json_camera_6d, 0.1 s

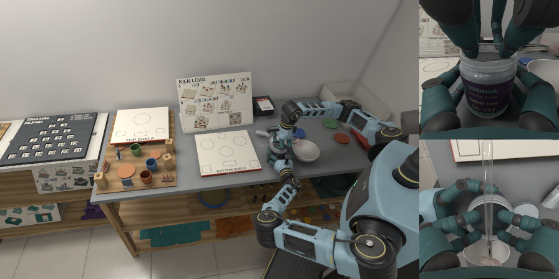R 343 32 1134, -2 70 71, -11 -71 70, 24, tips 19 -20 108, 19 20 109, -19 20 109, -19 -20 109. L 345 62 1160, -4 -65 76, 100 -1 4, 77, tips 19 45 131, 19 -48 131, -19 -48 131, -19 45 131. Base. Camera 918, 2 -70 -72
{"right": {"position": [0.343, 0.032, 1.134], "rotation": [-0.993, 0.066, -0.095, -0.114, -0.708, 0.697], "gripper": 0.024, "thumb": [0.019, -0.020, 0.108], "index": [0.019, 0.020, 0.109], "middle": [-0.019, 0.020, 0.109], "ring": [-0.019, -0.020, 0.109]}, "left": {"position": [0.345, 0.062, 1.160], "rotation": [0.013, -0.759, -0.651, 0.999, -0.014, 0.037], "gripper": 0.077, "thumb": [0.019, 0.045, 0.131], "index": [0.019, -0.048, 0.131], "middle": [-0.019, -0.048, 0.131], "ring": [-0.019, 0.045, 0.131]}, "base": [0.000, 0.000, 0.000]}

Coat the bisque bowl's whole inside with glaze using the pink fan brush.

{"right": {"position": [0.343, 0.033, 1.135], "rotation": [-0.993, 0.065, -0.095, -0.113, -0.709, 0.696], "gripper": 0.024, "thumb": [0.019, -0.021, 0.109], "index": [0.019, 0.021, 0.109], "middle": [-0.019, 0.020, 0.108], "ring": [-0.019, -0.021, 0.108]}, "left": {"position": [0.345, 0.061, 1.160], "rotation": [0.013, -0.758, -0.652, 0.999, -0.015, 0.036], "gripper": 0.062, "thumb": [0.019, 0.018, 0.127], "index": [0.019, -0.005, 0.123], "middle": [-0.019, -0.006, 0.123], "ring": [-0.019, 0.004, 0.122]}, "base": [0.000, 0.000, 0.000]}
